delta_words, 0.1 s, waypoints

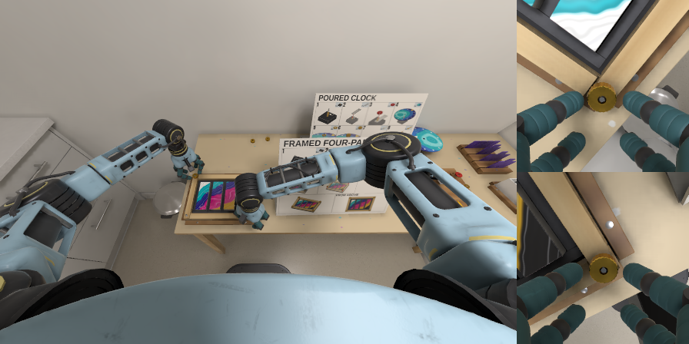R -23 604 190, 0 100 0, 87 0 -50, 29, tips 19 -23 131, 19 23 131, -19 22 131, -19 -22 131. L -275 605 388, 1 100 -1, -81 0 -59, 28, tips 19 22 131, 19 -22 131, -19 -22 131, -19 22 131. Base. Head 0 57. Camera 648, 0 84 54, 100 0 0

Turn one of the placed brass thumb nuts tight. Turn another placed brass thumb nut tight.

R right 0 cw 1i500500500m500500500r500499500 L away 1 cw 1 close 1i500500500m500501500r500500500 B500500500 E501500
